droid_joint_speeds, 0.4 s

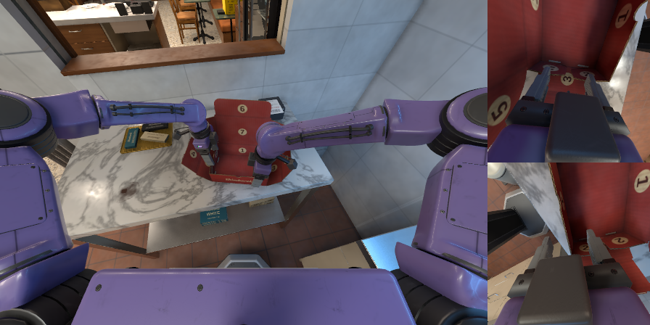R joints 119 28 56 114 -56 -65 10, 430 -48 89, 5 13 -99, 99 -12 4, 68. L joints 119 28 46 94 -37 -67 -33, 527 127 85, -2 -14 -99, -99 11 0, 69. Torso joints 807. Base. Head 0 55. Camera 121 -1 612, 57 0 -82, 0 -100 0

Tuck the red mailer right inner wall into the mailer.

[0.29, 0.20, -0.16, 0.13, 0.23, -0.11, 0.41, 0.28, 0.00, 0.00, 0.00, 0.00, 0.00, 0.00, 0.00, 0.26, -0.001, 0.000, 0.000, 0.000, 0.00, 0.00]
